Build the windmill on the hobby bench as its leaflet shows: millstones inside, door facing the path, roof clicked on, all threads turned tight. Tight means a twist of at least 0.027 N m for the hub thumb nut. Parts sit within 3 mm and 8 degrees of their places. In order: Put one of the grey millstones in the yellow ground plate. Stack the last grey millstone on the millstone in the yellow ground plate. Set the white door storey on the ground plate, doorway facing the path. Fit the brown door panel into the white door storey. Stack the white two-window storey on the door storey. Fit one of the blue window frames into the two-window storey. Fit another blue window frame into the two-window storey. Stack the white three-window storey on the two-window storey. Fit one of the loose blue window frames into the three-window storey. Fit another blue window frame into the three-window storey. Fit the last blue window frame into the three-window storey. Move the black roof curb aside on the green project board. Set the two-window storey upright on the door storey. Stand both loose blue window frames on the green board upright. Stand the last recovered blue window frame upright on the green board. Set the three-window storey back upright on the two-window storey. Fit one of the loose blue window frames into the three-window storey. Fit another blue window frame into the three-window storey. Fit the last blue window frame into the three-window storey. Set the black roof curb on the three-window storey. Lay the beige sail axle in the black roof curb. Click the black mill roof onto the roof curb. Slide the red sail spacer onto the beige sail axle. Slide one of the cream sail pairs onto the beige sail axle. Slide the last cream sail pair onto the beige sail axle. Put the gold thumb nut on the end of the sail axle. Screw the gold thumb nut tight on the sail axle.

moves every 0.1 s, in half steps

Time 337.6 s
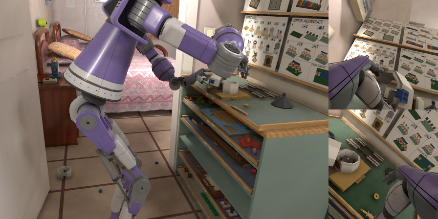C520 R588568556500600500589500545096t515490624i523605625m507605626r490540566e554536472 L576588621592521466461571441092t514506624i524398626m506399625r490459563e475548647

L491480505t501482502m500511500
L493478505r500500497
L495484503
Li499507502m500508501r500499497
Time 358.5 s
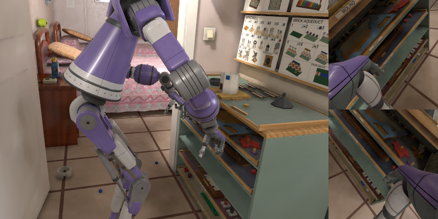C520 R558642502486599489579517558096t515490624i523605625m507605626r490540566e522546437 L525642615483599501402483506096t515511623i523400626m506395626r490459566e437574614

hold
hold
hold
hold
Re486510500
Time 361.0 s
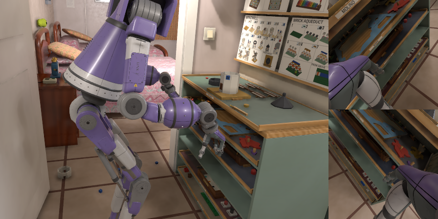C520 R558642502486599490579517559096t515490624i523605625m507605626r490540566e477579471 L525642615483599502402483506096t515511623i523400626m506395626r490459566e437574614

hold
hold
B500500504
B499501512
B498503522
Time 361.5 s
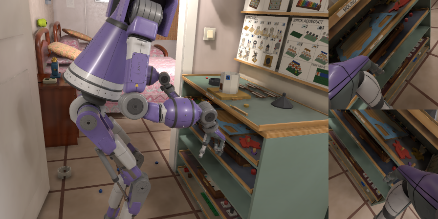C520 R559642504487599489578517560096t515490624i523605625m507605626r490540566e478579471 L523642616483599501402483504096t515511623i523400626m506395626r490459566e436574613

R500500500 B498504532
B497505542
B497506552
B496507559
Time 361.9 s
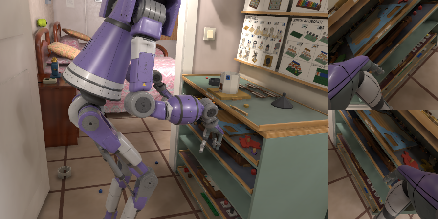C520 R560642517488599488571517568096t515490624i523605625m507605626r490540566e483579475 L512642624483599499402483494096t515511623i523400626m506395626r490459566e425574612

B495507567
B494508571
B494509577
B494509581
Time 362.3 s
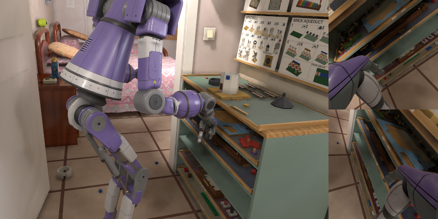C520 R557642544491599485553517583096t515490624i523605625m507605626r490540566e492579484 L486642637484599495406483471096t515511623i523400626m506395626r490459566e407574606

B494509582
B494509583
B494509585
B494509583
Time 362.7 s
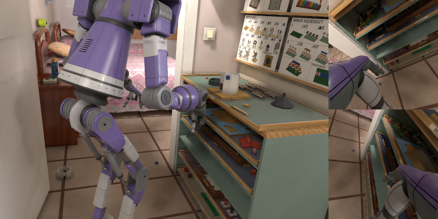C520 R549642570495599484532517593096t515490624i523605625m507605626r490540566e499579496 L457642644485599492416483449096t515511623i523400626m506395626r490459566e388574595

B494509581
B495508575
B495508570
B495507563
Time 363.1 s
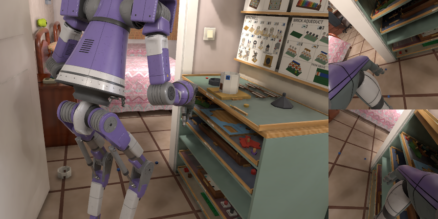C520 R536642591499598483511517598096t515490624i523605625m507605626r490540566e503579509 L430642644488599489428483432096t515511623i523400626m506395626r490459566e373574581

B496506557
B497505547
B498505539
B498503528
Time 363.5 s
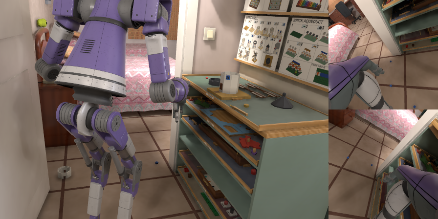C520 R526642603501599483498517598096t515490624i523605625m507605626r490540566e504579518 L414642641489599487438483423096t515511623i523400626m506395626r490459566e365574570

B499502519
B499501509
B503499508
B509495519
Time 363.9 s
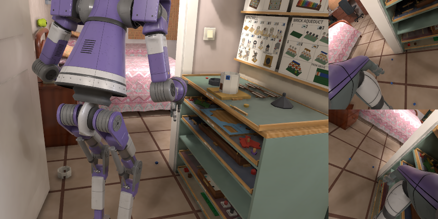C520 R523642606502599483495517598096t515490624i523605625m507605626r490540566e504579520 L411642640490599487441483421096t515511623i523400626m506395626r490459566e363574567

B516491536
B522488550
B528486561
B532485571
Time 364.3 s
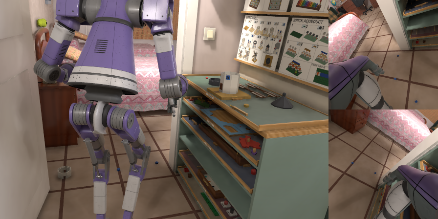C520 R520642626504599484480517596096t515490624i523605625m507605626r490540566e513579536 L403642642492599486453483413096t515511623i523400626m506395626r490459566e367574563

B534484574
B534484574
B532484571
B528486564
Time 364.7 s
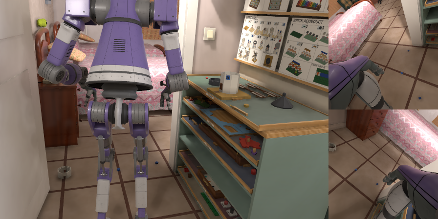C520 R510642652507599484460517590096t515490624i523605625m507605626r490540566e522579563 L393642644495599484473483405096t515511623i523400626m506395626r490459566e374574559

B524488554
B518491541
B511494526
hold
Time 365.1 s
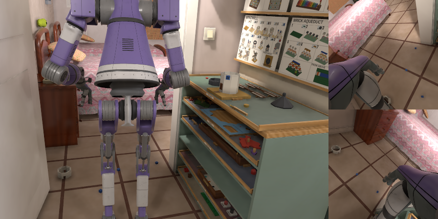C520 R503643665509598485451517585096t515490624i523605625m507605626r490540566e525579580 L387642644497599483483483403096t515511623i523400626m506395626r490459566e378574556

hold
hold
hold
hold
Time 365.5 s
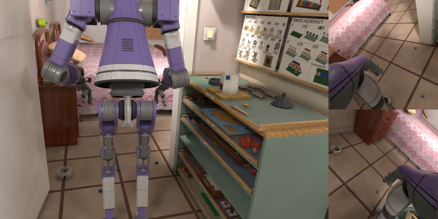C520 R503642664509599485451517585096t515490624i523605625m507605626r490540566e525579579 L387642644496599484483483403096t515511623i523400626m506395626r490459566e378574556

hold
R500504498 L500506498
R500512498e508508501 L500512498e496508499
R501522496498500500500e514516502 L501520496498500500500e492516499
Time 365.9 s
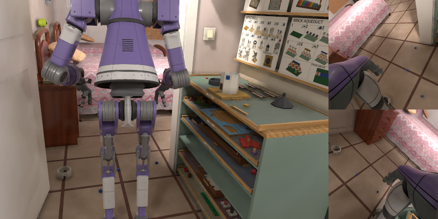C520 R503643664509599485451517585096t515490624i523605625m507605626r490540566e525580579 L387644643497599484483483403096t515511623i523400626m506395626r490459566e378575556

R501528496e516526503 L501526496e492526501
R500530500e512530502 L500530500e494530501
R500536500e512536502 L500538500e494536501
R500540500e512538502 L498542500e494540501
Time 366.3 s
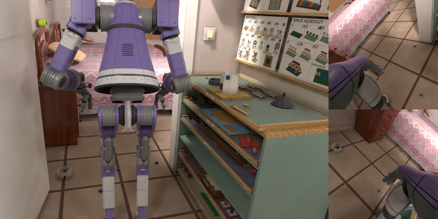C520 R503652663509598484451518585096t515490624i523605625m507605626r490540566e528586580 L387652643497598483483482403096t515511623i523400626m506395626r490459566e377581556

R500546500e510540504 L500546500e494540501
R500552500e507540505 L500552500e495542503
R500552500e508540503 L500552500e498542502
R500546502e508540503 L500546500e498540502
